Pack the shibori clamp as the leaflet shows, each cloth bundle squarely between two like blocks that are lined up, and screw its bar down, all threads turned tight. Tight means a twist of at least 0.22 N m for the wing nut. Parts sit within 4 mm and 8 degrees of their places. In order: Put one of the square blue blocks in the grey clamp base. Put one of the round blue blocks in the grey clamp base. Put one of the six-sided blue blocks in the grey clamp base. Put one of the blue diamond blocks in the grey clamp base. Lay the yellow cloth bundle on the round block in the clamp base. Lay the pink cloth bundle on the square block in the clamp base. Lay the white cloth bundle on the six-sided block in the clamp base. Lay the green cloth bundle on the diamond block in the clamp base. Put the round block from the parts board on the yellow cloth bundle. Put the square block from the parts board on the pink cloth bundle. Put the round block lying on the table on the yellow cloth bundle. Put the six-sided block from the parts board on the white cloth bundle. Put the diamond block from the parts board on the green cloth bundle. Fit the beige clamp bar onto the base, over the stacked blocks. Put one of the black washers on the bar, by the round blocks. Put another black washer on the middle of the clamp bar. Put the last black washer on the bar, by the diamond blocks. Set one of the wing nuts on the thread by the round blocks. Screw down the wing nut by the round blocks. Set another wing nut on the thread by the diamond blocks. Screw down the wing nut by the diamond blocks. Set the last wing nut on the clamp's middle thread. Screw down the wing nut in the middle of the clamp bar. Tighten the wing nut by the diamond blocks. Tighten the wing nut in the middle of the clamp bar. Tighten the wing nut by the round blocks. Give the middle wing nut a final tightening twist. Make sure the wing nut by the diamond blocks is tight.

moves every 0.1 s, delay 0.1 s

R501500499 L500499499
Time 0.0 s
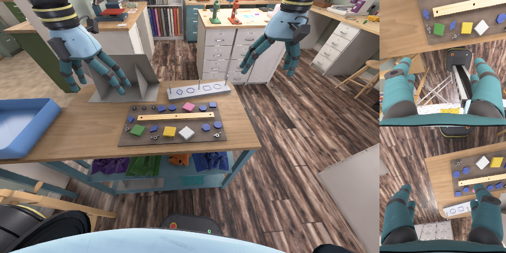C552 R558549348500600500400500510112t519434631i519566631m481566631r481434631e586509278 L439552329500600500600500490112t519566631i519434631m481434631r481566631e391515271

R500500498e502506504
Re507514508
Re510522511
Re511527514
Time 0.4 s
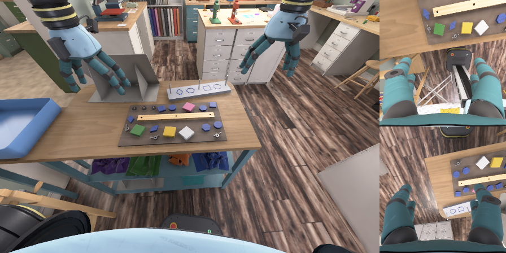C552 R558549348500600500400500510112t519434631i519566631m481566631r481434631e587510279 L439552329500600500600500490112t519566631i519434631m481434631r481566631e391515271

Re509529515
Re506529515
R501500499e504530515 L501500498
Re501528514
